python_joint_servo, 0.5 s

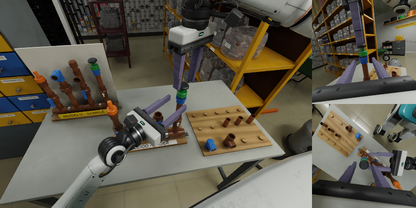R joints 108 53 -88 101 -76 104 -145, 443 -268 344, 0 0 -100, -26 96 0, 59. L joints 26 6 -56 100 -129 20 -23, 432 -236 263, 35 -94 0, -94 -35 0, 62. Torso joints 394. Base. Head -24 45. Camera 144 -33 606, 65 -29 -71, -41 -91 0
right.servo_j([1.890, 0.927, -1.530, 1.764, -1.323, 1.820, -2.537])
right.gripper.move(0.059)
left.servo_j([0.455, 0.105, -0.984, 1.745, -2.256, 0.349, -0.404])
left.gripper.move(0.062)
torso.move(0.394)
base.move(0.000, 0.000, 0.000)
head.move(-0.417, 0.786)

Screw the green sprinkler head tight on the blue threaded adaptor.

right.servo_j([1.834, 0.942, -1.546, 1.801, -1.365, 1.763, -2.529])
left.servo_j([0.506, 0.003, -1.000, 1.613, -2.253, 0.329, -0.423])
head.move(-0.415, 0.785)
